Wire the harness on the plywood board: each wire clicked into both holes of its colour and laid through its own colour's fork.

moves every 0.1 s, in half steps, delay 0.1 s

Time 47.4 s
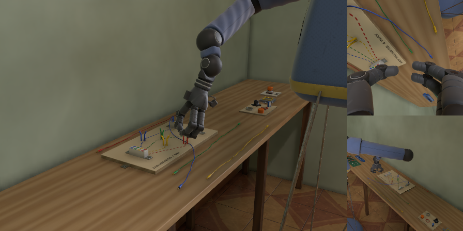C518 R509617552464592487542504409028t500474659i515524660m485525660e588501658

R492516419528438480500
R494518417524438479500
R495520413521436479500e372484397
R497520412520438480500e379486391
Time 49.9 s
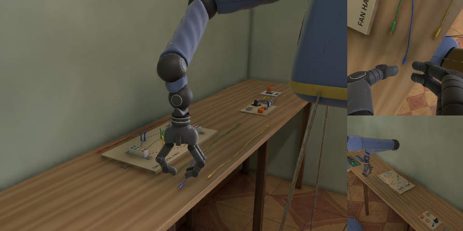C518 R508641519501600500598499478028t500474659i515524660m485525660e533506611

R500542503
R500538497500500500500
R502524496
hold
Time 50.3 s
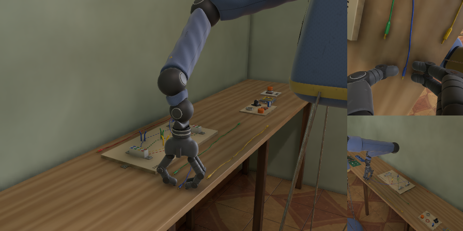C518 R508652521500600500597500476028t500474659i515524660m485525660e535513611

hold
R503502500t500501500m500499500
R504498502t500503499i500498500m500498500
R504500502t500505498i500496499m500496499
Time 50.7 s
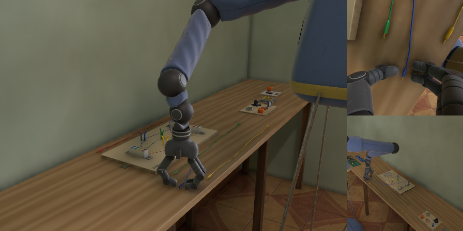C518 R508652521500600500597500476027t500474658i515524659m485524659e535513611

R503502500t500504499
R501502499i500497500
Rt500502500i500498500m500498500
Ri500498500m500498500
Rt500502500i500498500m500498500
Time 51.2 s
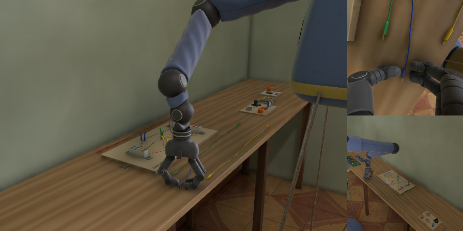C518 R508652521500600500597500476018t500480656i515520658m485520658e535513611

Rm500498500
Rt500502500i500498500
Rm500498500
Ri500498501m500498501
Rt500501501i500498501
Rt500502501m500498501
Rt500502500i500498500
Rt500502500i500498500m500498500
Rt500502500i500498500m500498500
R500500500i500498500m500498500
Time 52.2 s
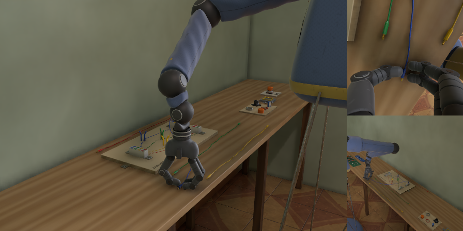C518 R508652521500600500597500476009t500484656i515515658m485515658e535513611

R500492500t500502500m500498500
R501484499i500498500
R500474497t500502500m500498500
R500466497i500498500
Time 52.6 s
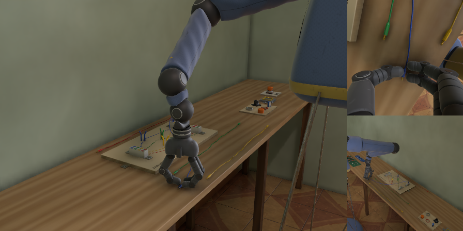C518 R508650521500600500597500476005t500486656i515513658m485513658e535512612

R500456497t500503502i500498502m500498502
R502452496i500498502m500498502
R501466499t500503502i500497502m500497502
R500486500t500504501i500496501m500496501
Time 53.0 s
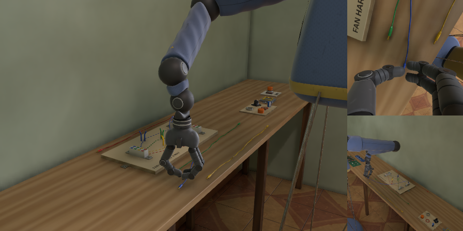C518 R508642521500600500597500476000t500489658i515511660m485511660e535507613

Rt500500499i500499500m500499500
Rt500502499i500498499m500498499
R500482497t500500499i500500499m500500499
R501454499t500494500i500507500m500506500
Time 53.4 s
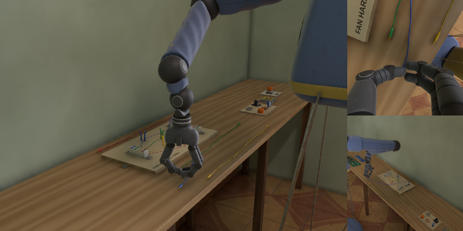C518 R508641521500600500597500476000t500491658i515508660m485509660e535506614

R501430492t500486501i500514500m500513500
R497424481t500484501i500515501m500515501
R488428457m500511500
R480436429501498499500e456462448
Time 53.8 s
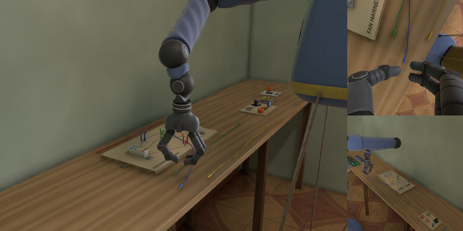C518 R508627519500600500597500476022t500477659i515521660m485521660e533499614

R479450419501496499500i500502500
R482464431
R490478455
R498488480
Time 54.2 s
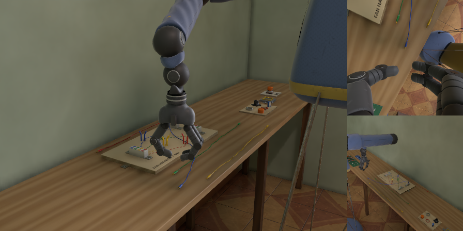C518 R504618505500600500598500478028t500474659i515525660m485525660e525492603

hold
hold
R500500497
R502514506
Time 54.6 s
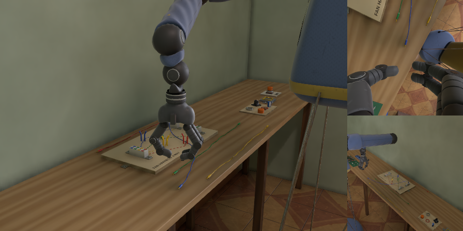C518 R504617504500600500598500478029t500474659i515525660m485525660e524492601

R507538520
R510562539
R514580552
R516590558e538552543
